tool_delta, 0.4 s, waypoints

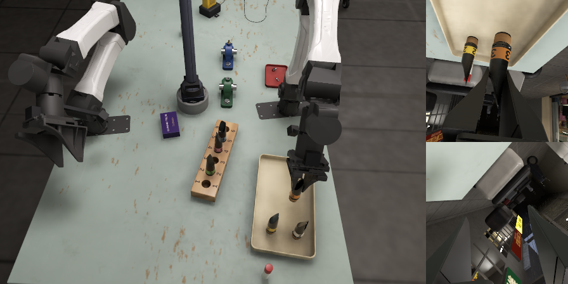R -330 634 412, 12 43 -89, 81 -56 -16, 75. L 204 674 364, -9 79 -61, 99 0 -13, 20. Camera 771, 1 81 59, 100 -1 0

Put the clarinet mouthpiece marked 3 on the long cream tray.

R500500500 L509511512500500500498
